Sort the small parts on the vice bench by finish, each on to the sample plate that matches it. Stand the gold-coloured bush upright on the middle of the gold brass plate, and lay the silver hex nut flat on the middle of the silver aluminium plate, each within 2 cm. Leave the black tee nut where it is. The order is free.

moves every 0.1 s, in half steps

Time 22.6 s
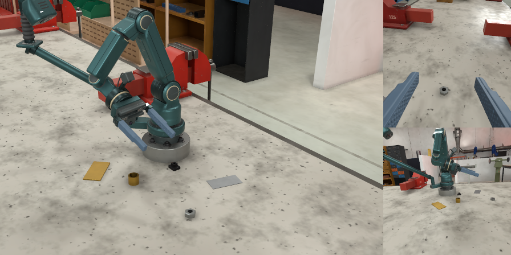C525 R485632512566538435428505430080

R500500500500500500480
R504506495501498502500
R512518488504496507500
R526538477508492514500
R541560463513488520500
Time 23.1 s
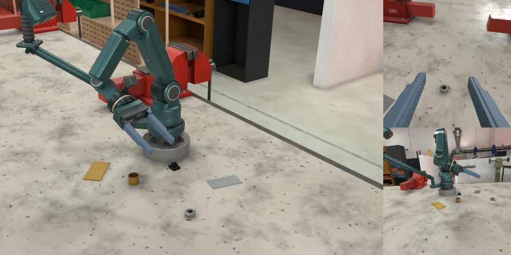C525 R488636510566543438430504428060

R552582451517484527500
R558596445520480532500
R559604447520482532500
R555604452519484531500
R545590463515488524500
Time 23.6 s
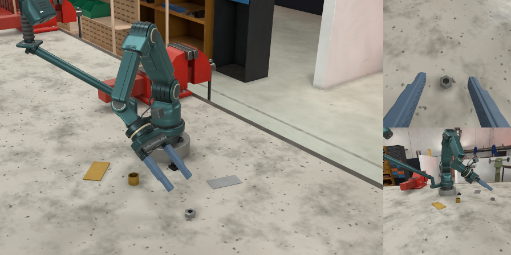C525 R498654500562562453439501421060

R533568473509492515500
R518542484505496509500
hold
hold
R500502500
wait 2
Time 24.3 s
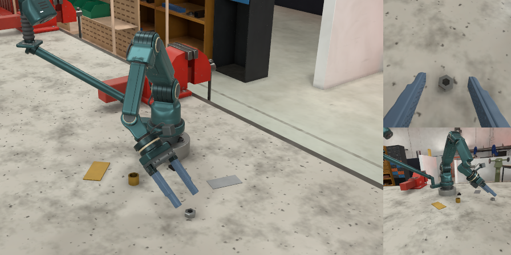C525 R503663496559569458442500419060

R503510498500502500500
R507520496
R510532494500504500500
R512534493
R510532494
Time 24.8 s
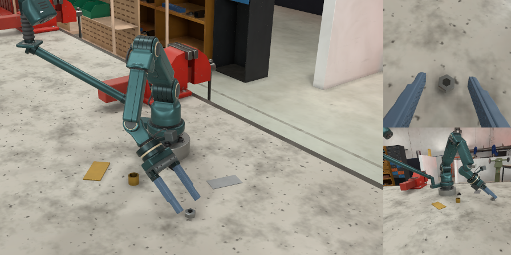C525 R504668495558569457440500420060

R510526494
R507520496
R505514497
hold
R501504497
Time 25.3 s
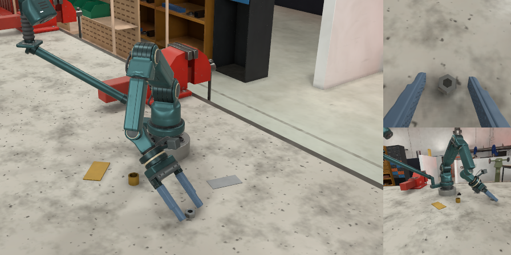C525 R506672494558569457440500420060

hold
hold
hold
R500500500500500500460
R500500500500500500460
R500500500500500500460
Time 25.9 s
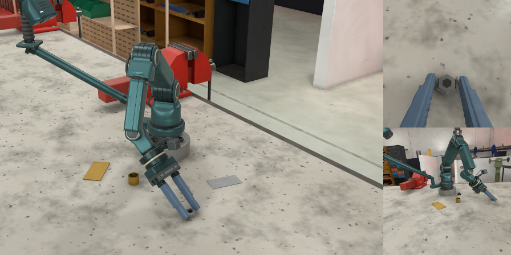C525 R506672494558569457440500420033

R500500500500500500475
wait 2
R500490500
R502478503
R507460515498494501500
R517448532498488501500
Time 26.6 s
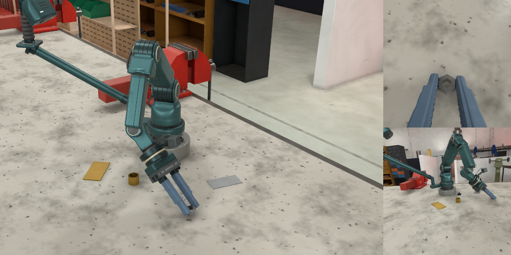C525 R506669495558569457441500419024

R530442557497478499500
R543444581499470498500
R553458601499462498500
R561476613499458498500
R564496618502454499500
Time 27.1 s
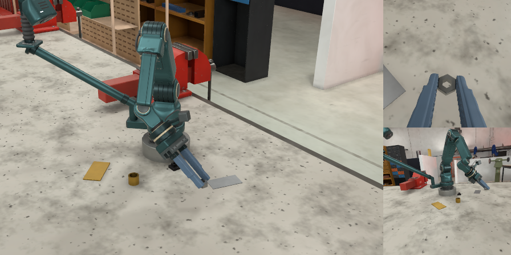C525 R515659511566568469459498409024

R565510617502454499500
R559526607503458501500
R552534592503462501500
R538536566503472501500
R525532541
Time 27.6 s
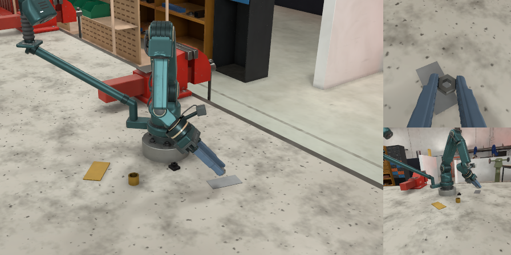C525 R527663532572569490487500401024

R513522518500492500500
hold
hold
hold
hold
R501508502
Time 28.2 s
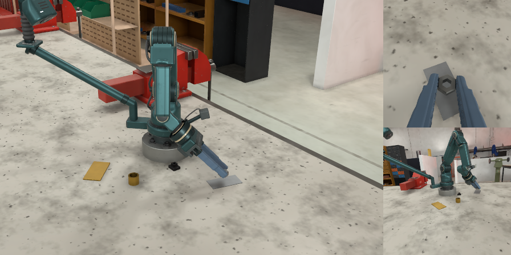C525 R529666535572569493490500400024

R501518502
R504526502
R503526501
R504522500
R503514501
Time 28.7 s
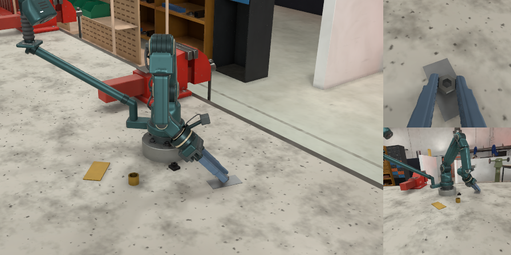C525 R529671535572569493490500400024

R502508499
R502504499500500500535
hold
hold
hold
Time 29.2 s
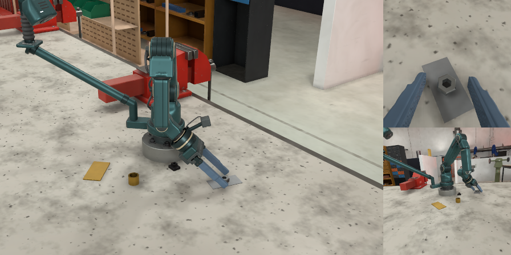C525 R530672535572569493490500400059

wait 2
R494488501
R489474502500502500500
R482452494501508502500
R480436487503518501500
R480434475503530501500
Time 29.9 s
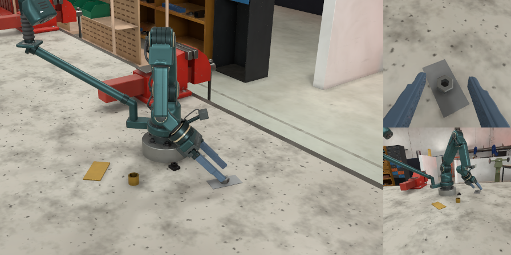C525 R528667535572569491488500401059

R483442466504540502500
R486454462504546502500
R489462460505548504500
R489470462505548504500
R489476462503548505500
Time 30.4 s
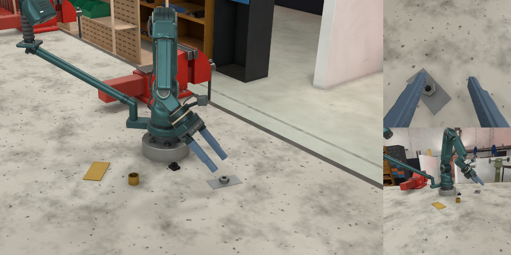C525 R524655527563571471456502410059

R488480465503548505500
R486484466503548505500
R486486469502548503500
R484490470502548503500
R484492474502550503500
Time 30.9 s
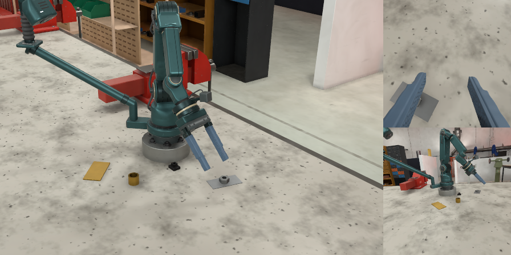C525 R521652520547574452428502431059

R482494478500550504500
R480494482499548503500
R477498489499548503500
R474500492499548503500
R472500496498548501500
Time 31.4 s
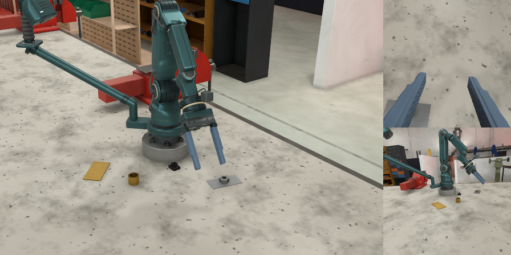C525 R517651516525576440408500461059

R468500498497548502500
R463500502496550500500
R461502505496550500500
R459504509496550500500
R455506511496548500500
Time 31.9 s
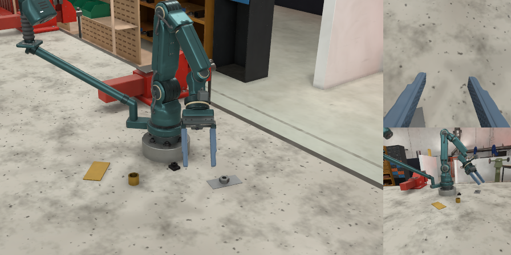C525 R509651517502574433400499496059

R455506514497548499500
R451508516498548501500
R449508517498548501500
R448510518498548501500
R447510521496548500500
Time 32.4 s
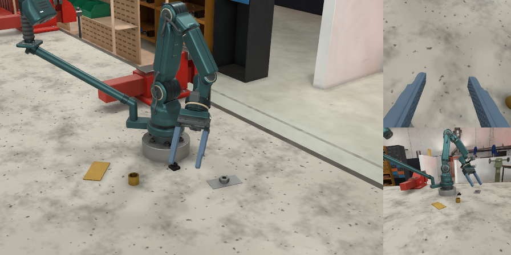C525 R499653520478572435405499531059

R445510522497550499500
R445510522498550501500
R445510522498550501500
R445510522498548501500
R448508523498548501500
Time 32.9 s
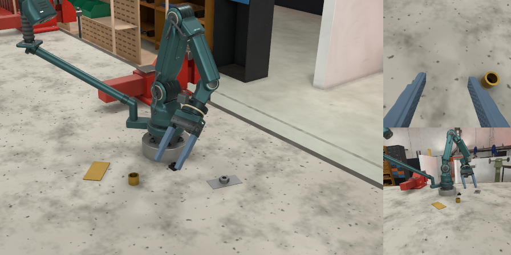C525 R487655525456571445422500563059

R450508522500548500500
R452510521500548500500
R453510519500548500500
R455512518500548500500
R455512518500548500500
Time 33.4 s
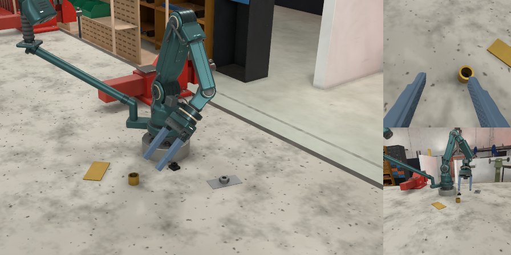C525 R477657529439571464449500586059

R457516517500548500500
R460520515498544501500
R464524510498534501500
R472526508500522500500
R483520503500512500500
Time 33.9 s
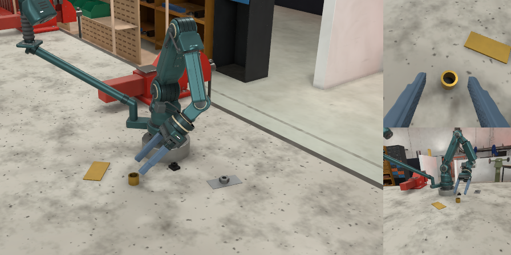C525 R469661532431571483476500597059

hold
hold
hold
hold
R494510499
R490520499
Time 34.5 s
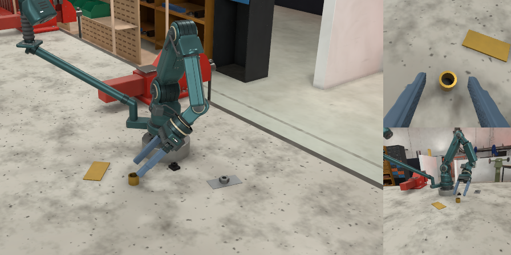C525 R468663532431571484478500598059

R486532500
R486534500
R486532500
R487528498
R492520498
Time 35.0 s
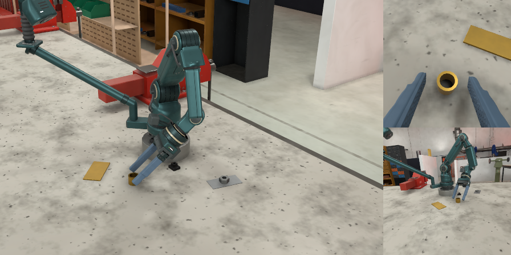C525 R465669532431571484478500598059

R494512499
R496506498
R497504499
hold
hold
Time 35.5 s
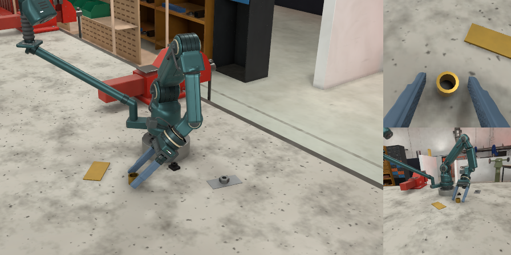C525 R464671532431571484478500598059

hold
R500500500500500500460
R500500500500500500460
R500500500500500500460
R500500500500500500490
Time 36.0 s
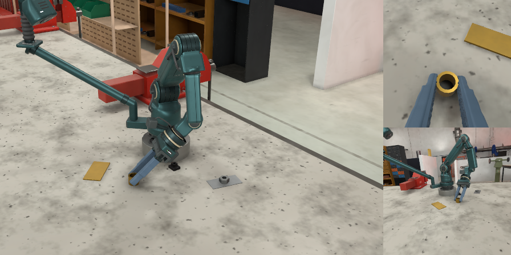C525 R464671532431571484478500598027

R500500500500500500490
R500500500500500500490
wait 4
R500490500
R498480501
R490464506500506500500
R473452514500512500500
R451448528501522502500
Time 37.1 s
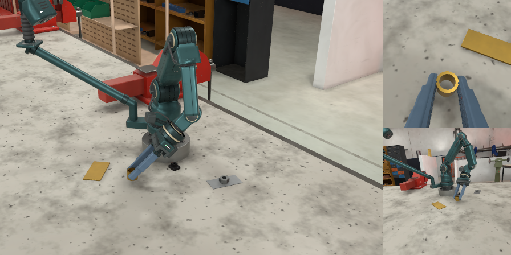C525 R462666532431571486481500598028

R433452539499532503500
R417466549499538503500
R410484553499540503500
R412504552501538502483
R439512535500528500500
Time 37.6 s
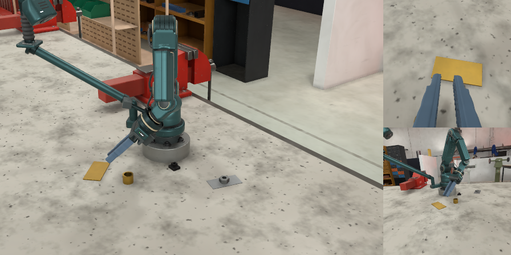C525 R448660541429571502503500600017

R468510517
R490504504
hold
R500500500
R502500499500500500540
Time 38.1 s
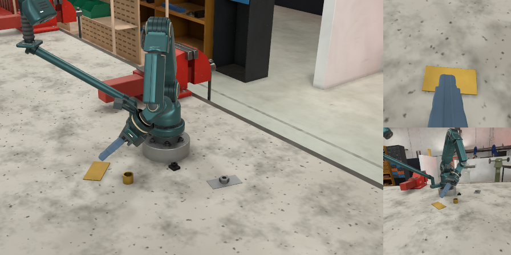C525 R442662544430571509513500599000

R511496495500498500540
R524492490500494500540
R546486479500486500520
R565484472500480500500
R582488461500474500500
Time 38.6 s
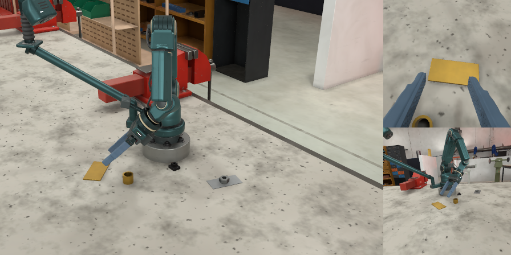C525 R448660541429571504506500600060

R590494459500472500500
R580504462500474500500
R561514469502478499500
R535522481502484499500
R518524487501490497500
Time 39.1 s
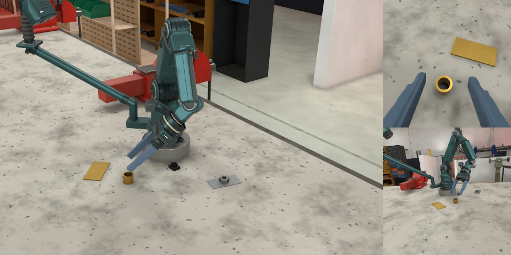C525 R462660534429570493490500599060

R506518494
hold
hold
hold
hold
R494510499
